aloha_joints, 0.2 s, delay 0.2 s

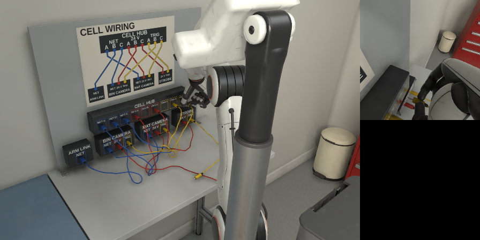R joints 29 23 83 -30 53 63, 695 -355 156, 39 22 -89, 5 -98 -21, 0, tips 23 53 154, 26 78 157, 9 64 88, -14 62 79, -32 60 72. Torso joints 429. Base. Camera -288 468 772, 69 -55 -47, -62 -79 1
[0.502, 0.396, 1.440, -0.527, 0.921, 1.104, 0.00, 0.023, 0.053, 0.154, 0.026, 0.078, 0.157, 0.009, 0.064, 0.088, -0.014, 0.062, 0.079, -0.032, 0.060, 0.072, 0.429, 0.000, 0.000, 0.000]

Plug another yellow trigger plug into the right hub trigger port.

[0.500, 0.394, 1.441, -0.528, 0.922, 1.106, 0.00, 0.026, 0.063, 0.149, 0.028, 0.068, 0.151, 0.009, 0.065, 0.087, -0.014, 0.062, 0.078, -0.031, 0.060, 0.071, 0.429, 0.000, 0.000, 0.000]
